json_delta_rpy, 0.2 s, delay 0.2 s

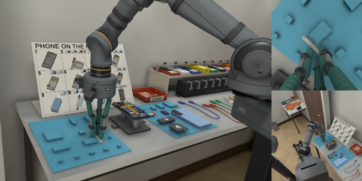R 508 -250 13, 0 0 -100, 97 23 0, 16. Base. Camera 647 439 390, -34 -89 -30, -94 32 10

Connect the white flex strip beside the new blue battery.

{"arm": {"position": {"x": -1.8, "y": -0.6, "z": 14.0}, "grip": 0.07}}
